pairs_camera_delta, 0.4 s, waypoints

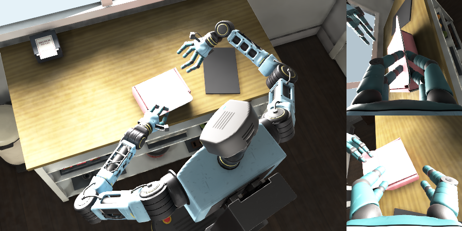R 48 -235 1691, -73 51 46, -16 -78 61, 75, tips 19 -46 131, 19 45 131, -19 45 131, -19 -45 131. L -44 -21 1664, 46 -50 73, 6 84 53, 0, tips 18 7 130, 19 -7 130, -19 -8 131, -19 6 131. Base. Camera 1600, 5 -42 -91

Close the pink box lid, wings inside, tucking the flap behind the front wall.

R: position x=-67 y=+26 z=+3 rotation rx=-1.6 ry=-0.2 rz=+0.5 grip=+1 thumb thumb_x=+0 thumb_y=+1 thumb_z=+0 index index_x=+0 index_y=+0 index_z=+0 middle middle_x=+0 middle_y=+0 middle_z=+0 ring ring_x=+0 ring_y=+0 ring_z=+0 | L: position x=+0 y=+0 z=+0 rotation rx=-0.3 ry=+0.2 rz=-0.1 grip=+12 thumb thumb_x=+0 thumb_y=+10 thumb_z=+1 index index_x=+0 index_y=-9 index_z=+0 middle middle_x=+0 middle_y=-10 middle_z=+0 ring ring_x=+0 ring_y=+11 ring_z=+0 | base forward=+0 left=+0 turn_left=+0.0
